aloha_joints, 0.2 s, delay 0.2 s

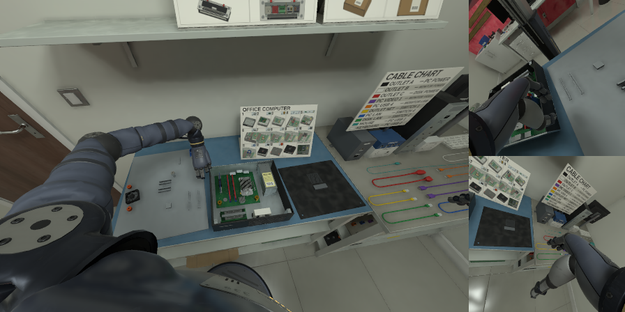R joints 82 101 -73 129 -101 64 -149, 410 -409 374, 0 0 -100, 100 0 0, 96, tips 15 -12 123, 21 106 124, 4 106 125, -13 107 122, -28 104 102. L joints 59 53 -78 77 103 -91 -123, 454 330 120, 5 4 -100, 80 60 7, 30, tips 15 -24 124, 24 -69 126, 7 -70 125, -10 -40 66, -21 -39 60. Torso joints 819. Base. Camera 122 29 727, 60 24 -76, 37 -93 0
[1.037, 0.921, -1.357, 1.337, 1.806, -1.592, -2.140, 0.32, 0.015, -0.024, 0.124, 0.024, -0.069, 0.126, 0.007, -0.070, 0.125, -0.010, -0.040, 0.066, -0.021, -0.039, 0.060, 1.439, 1.768, -1.275, 2.249, -1.766, 1.119, -2.593, 1.00, 0.015, -0.012, 0.123, 0.021, 0.106, 0.124, 0.004, 0.106, 0.125, -0.013, 0.107, 0.122, -0.028, 0.104, 0.102, 0.819, 0.000, 0.000, 0.000]

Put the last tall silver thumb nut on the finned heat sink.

[0.876, 1.085, -1.243, 1.162, 1.991, -1.399, -2.013, 0.32, 0.015, -0.024, 0.124, 0.024, -0.069, 0.126, 0.006, -0.069, 0.125, -0.010, -0.040, 0.065, -0.021, -0.039, 0.059, 1.439, 1.768, -1.275, 2.249, -1.767, 1.120, -2.593, 1.00, 0.015, -0.012, 0.123, 0.021, 0.106, 0.124, 0.004, 0.106, 0.125, -0.013, 0.107, 0.122, -0.028, 0.104, 0.102, 0.819, 0.000, 0.000, 0.001]
